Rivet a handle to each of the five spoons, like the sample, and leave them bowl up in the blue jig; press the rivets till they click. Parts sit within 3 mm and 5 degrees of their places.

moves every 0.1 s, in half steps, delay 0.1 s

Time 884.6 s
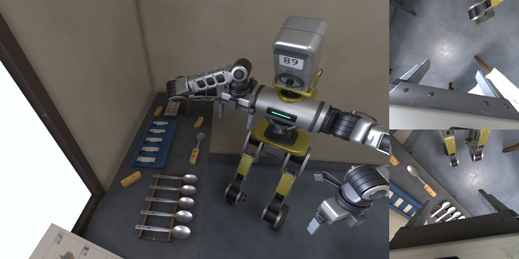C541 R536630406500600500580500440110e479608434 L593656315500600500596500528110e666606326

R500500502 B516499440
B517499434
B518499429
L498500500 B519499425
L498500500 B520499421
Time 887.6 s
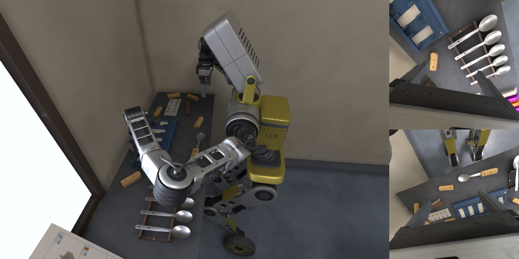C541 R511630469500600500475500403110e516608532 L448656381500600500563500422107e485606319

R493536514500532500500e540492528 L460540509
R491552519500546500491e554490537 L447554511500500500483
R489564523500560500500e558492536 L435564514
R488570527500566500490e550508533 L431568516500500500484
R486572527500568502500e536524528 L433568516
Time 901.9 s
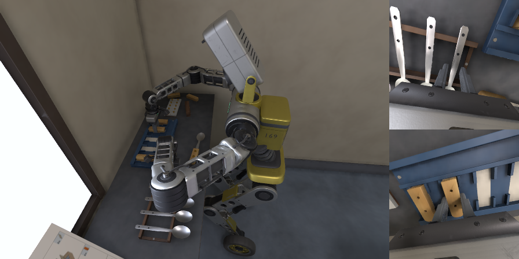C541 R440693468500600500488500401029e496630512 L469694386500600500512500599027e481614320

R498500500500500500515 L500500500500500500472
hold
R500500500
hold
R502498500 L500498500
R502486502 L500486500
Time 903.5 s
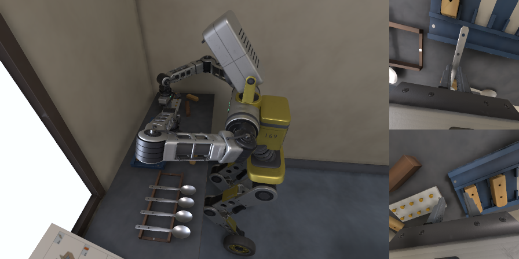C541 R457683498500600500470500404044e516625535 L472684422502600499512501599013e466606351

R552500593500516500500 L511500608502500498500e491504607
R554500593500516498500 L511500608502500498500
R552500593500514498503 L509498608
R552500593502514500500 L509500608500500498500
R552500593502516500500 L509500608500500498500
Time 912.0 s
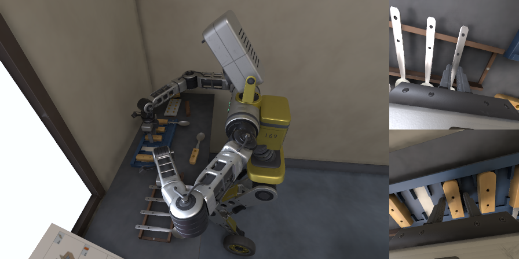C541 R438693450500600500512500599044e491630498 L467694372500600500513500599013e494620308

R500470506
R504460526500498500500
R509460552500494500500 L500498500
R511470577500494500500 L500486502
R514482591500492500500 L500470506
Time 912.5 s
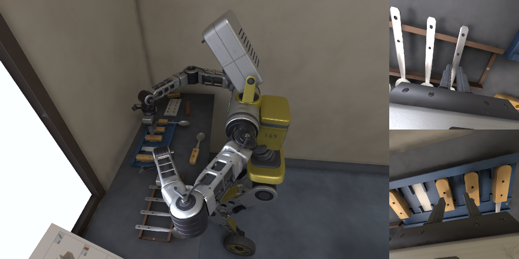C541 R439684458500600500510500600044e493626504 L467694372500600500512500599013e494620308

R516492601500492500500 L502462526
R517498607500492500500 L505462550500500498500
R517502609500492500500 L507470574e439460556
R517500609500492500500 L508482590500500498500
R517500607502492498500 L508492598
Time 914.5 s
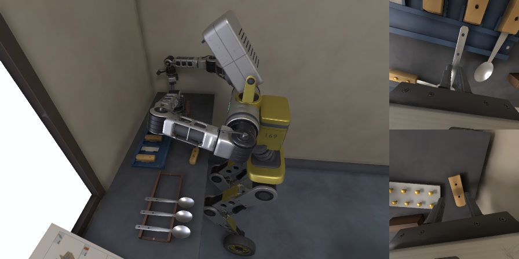C541 R457688567500600500481500598047e524628541 L476688463506600499512501599013e466615392

R498518504 L498518504
R500506500
hold
hold
hold
hold
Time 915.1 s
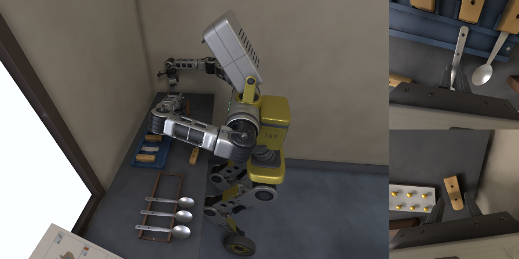C541 R456691568500600500481500598047e523630541 L475691464506600499512500599013e466617395

R500506502500498500500 L496500500
R500514502500496500500 L490500501
R498522500 L486500501
R498526500 L484500501
R500524500 L476500504
R500518500 L470502504500500502500
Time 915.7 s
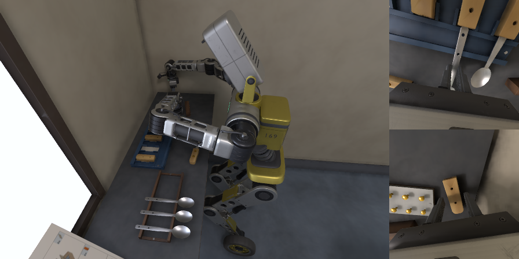C541 R456695568500600500479500598047e522632540 L473691464506600499512500599013e466618395

R500508500 L466502504
R500502500500500500460 L464502504
R500500500500500500460 L464500504502500502500
R500500500500498500471 L464500504
L466500504500500502500
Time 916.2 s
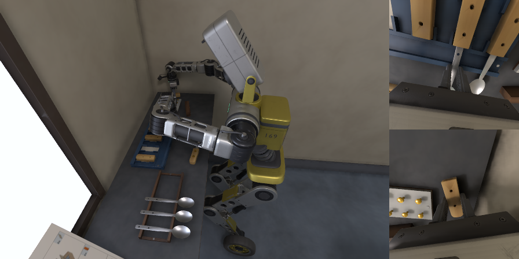C541 R456697568500600500479500598029e522633540 L464692465504600500512500599013e466619395

R500500500500500500500 L470502504500500504500
L476504504500500506500
L480504503500500506500
L484502503
R500498500 L488500501500500502515
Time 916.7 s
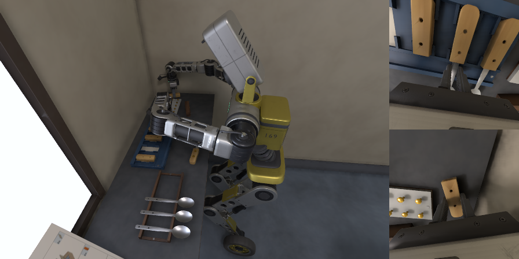C541 R456697568500600500479500598029e522633540 L457693466501600500512500599013e467620397

R500484500 L494500500
R500466498 L496500500
R500450494500496500500e508470505
R499442484500490500500
R493448458500476500500
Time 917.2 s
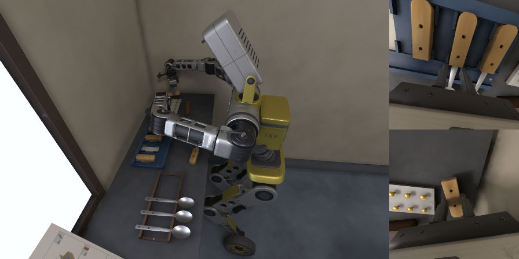C541 R456691567500600500478500597029e523630541 L455693466500600500512500599028e467620397

R490462433500460500500 L500498500
R486476413500448500500 L500484498
R486486401498440500500 L499470492
R485496393498436498500 L502462472
R485500391500436498500 L505460448
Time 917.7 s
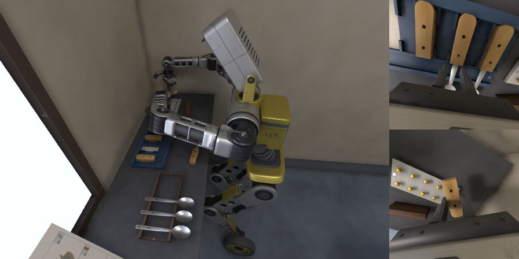C541 R453682549499600500443499582029e526625542 L455690466500600500512500599028e466618396

R485500391500436500500 L507470421
R485500391498436500500 L510482405
R485500391498436500500e466494476 L511494395e490488442
R483500391500436500500 L511498391e499482396
R483498393500436500500 L511500387e505486387
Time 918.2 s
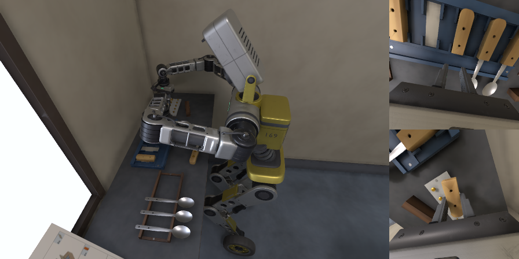C541 R449682520500600500407500536029e519625538 L457683445500600500512500599028e463611375

R485498391498436500500 L511500387
R485502391498436500500 L511502389
R485502393500436500500 L509500389
R485500391500436500500 L509500389
R485498391500436500500 L511500389
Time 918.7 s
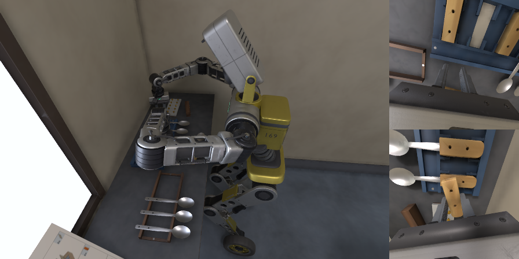C541 R445682491500600500403500477029e507624527 L459683415500600501512500599028e467609346

R483498393500436500500 L511500389
R483500393500436500500 L511502389e566510404
R483500391500436500500 L511502391e574516407
R485500391498436500500 L511500393
R485500393498436500500 L509502393
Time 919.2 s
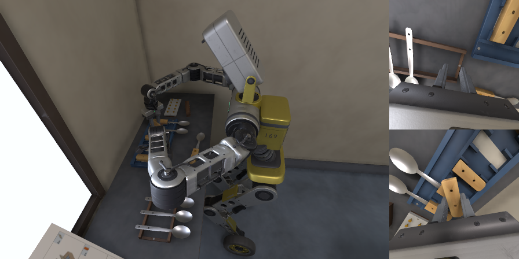C541 R441682462501600500433501426029e495625509 L462683386500600501512500599028e483613318

R486504399500438500500 L510506397
R486508407500444502500 L508516407
R489514419500452502500 L507524421
R493520446498468502500 L505530452
R496522472498484500500 L503528478
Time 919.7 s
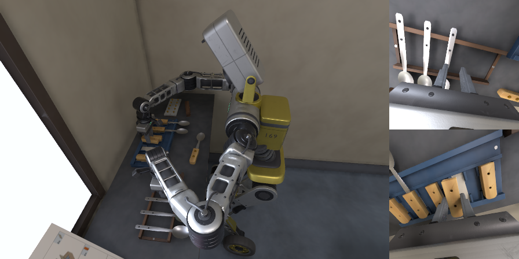C541 R437684436500600500480500402029e488626486 L465686360500600501512499599028e506623301

R497514492500494500500 L500518494
hold
hold
hold
hold
hold
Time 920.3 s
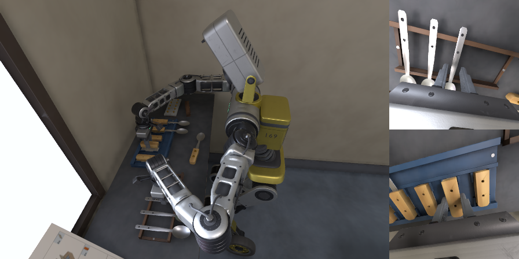C541 R436687432500600500488500401029e488628482 L465690357500600500512500599028e508625300

R498506502 L500508500
R498514502 L500516500
R498520500 L500518500
R498518500500498500500 L500516500
R496516500 L500512500
R496512500 L500504500500500500472
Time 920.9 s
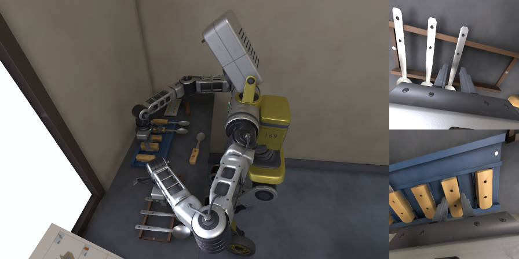C541 R436690433500600500488500401029e488630482 L465693357500600500512500599028e507625301

R498512500
R500510500500500500515
hold
R500502500
hold
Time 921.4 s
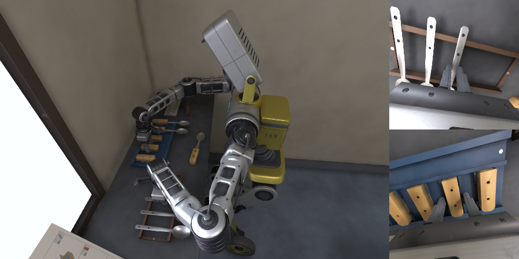C541 R435693433500600500489500401044e488631481 L465694357500600500512500599013e507625301

R500498500
R500486500
R500470506500504500500
R506460526500512500500
R513460549500518500497 L500498502
R519470573500526500500 L500484504
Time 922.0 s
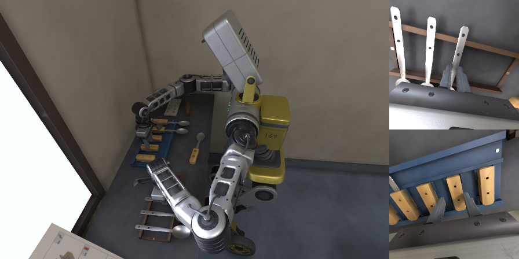C541 R436686436500600500483500401044e488628484 L465694357500600500512500599013e507625301

R524482587500534500500 L501468508
R526492593500538500500 L504460530
R526498593500536498500 L506462558500500498500
R524500595500536498500 L507472584e428458539
R524500595500538500496 L508484600500500498500e412452560
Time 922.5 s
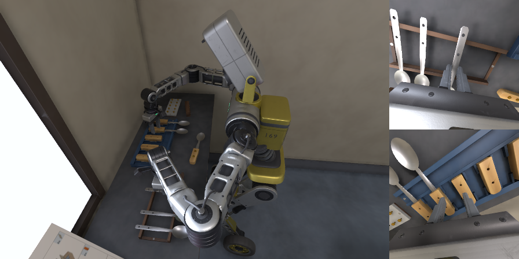C541 R443683459500600500454500411041e494626507 L466686366500600500512500599013e502622303

R524500595500538500500 L511494608500500498500e407456574
R524500593500536498500 L511498612500500496500e407464588
R524500593500536498500 L509500612e416470594
R524500593500536500500 L509500614502500498500e426474601
R524500595500536500500 L511500614502500498500
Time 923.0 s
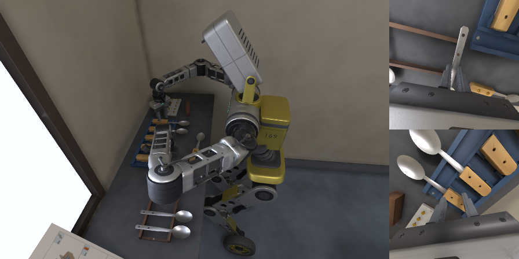C541 R449683484500600499426500432037e506625526 L468684395502600499512501599013e479611324

R526500595502536500496 L511500614502500498500
R526500593502536498500 L509500614
R524500593500536498500 L509500612500500498500
R524500593500538500500 L509502610500500496500
R524500595500538500497 L509506606e485506605
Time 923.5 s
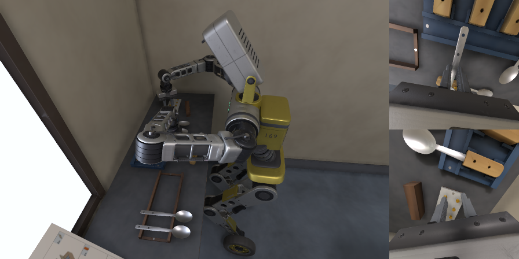C541 R456683509500600500408500461033e520626539 L471685425505600499512501599013e465609354

R524500593500536500500 L508512596e492510593
R524500593500536500500 L507522582502500500500e497516580
R524502593502536500500 L505528552
R524506593502536500500 L501530522
R523514585500534500500 L498518506
